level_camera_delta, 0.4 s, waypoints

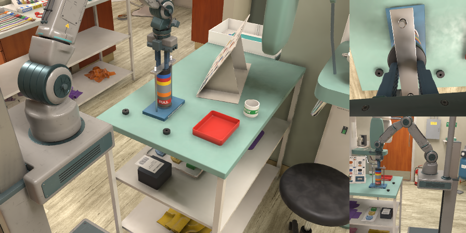R -46 609 1237, 0 100 0, 85 0 -52, 27. Base. Camera 820, 0 57 82, 100 0 0

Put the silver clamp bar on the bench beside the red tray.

R501468499500500499488 B500500500
